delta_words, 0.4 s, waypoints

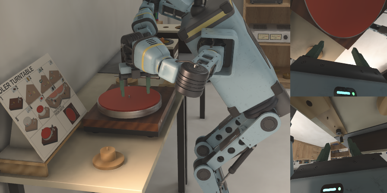R 47 717 2136, 37 75 56, -88 8 47, 56. L -68 654 1609, -1 100 10, 98 -1 19, 90. Base. Camera 856, -2 39 92, 100 5 0

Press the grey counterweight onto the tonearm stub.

R right 38 down 52 away 66 tipaway 14 cw 10 tipright 4 L right 0 B500500500
